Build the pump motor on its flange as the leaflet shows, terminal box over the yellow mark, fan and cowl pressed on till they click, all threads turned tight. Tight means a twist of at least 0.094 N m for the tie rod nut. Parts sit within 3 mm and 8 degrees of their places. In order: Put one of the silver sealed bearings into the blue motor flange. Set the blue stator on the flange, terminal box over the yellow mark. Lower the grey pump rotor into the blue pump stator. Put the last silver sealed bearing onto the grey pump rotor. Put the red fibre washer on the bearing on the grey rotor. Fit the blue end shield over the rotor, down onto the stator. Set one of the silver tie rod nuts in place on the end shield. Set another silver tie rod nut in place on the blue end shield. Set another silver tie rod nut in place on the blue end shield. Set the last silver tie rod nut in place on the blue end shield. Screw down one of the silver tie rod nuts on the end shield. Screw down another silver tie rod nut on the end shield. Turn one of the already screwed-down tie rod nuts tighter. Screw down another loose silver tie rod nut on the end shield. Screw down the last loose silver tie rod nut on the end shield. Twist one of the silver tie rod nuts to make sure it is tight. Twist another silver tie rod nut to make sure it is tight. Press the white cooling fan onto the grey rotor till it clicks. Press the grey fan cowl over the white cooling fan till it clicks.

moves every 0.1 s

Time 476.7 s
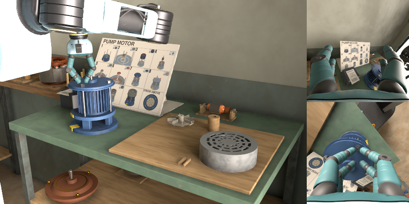C518 R437568522500600500402500481008t519488631i519512631m481512631r481488631e498521477 L369516583593507535535468412112t519566631i519434631m481434631r481566631e326568513

R499480501
R493474511
R485476524
R477484536
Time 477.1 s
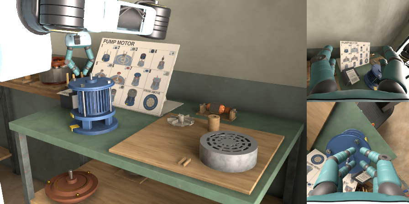C518 R436562524500600500402500481008t519488631i519512631m481512631r481488631e495518481 L369516583593507535535469412112t519566631i519434631m481434631r481566631e326568513

R474493542
R475503540
R480511533
R487517520
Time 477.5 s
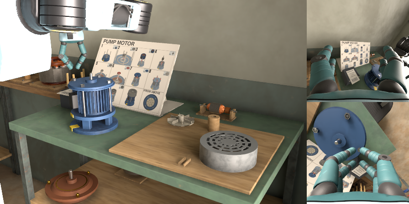C518 R427560538500600498402500481008t519488631i519512631m481512631r481488631e483515490 L369516583593507535535468412112t519566631i519434631m481434631r481566631e326568513

R495520509
R499515502
R500508499
hold
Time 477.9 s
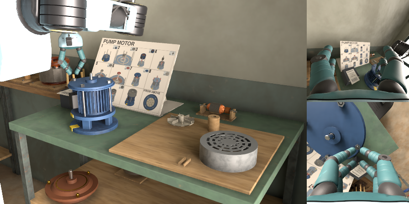C518 R425566542500600499402500481008t519488631i519512631m481512631r481488631e481517491 L369516583593507535535468412112t519566631i519434631m481434631r481566631e326568513

hold
hold
hold
hold
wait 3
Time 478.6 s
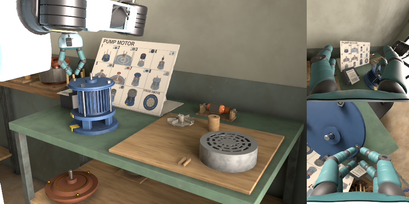C518 R425566542500600500402500481008t519488631i519512631m481512631r481488631e481517491 L369516583593507535535468412112t519566631i519434631m481434631r481566631e326568513

R498501498500484500500
R496503498500468500500
R494504497500457500500
R494504495500454501500
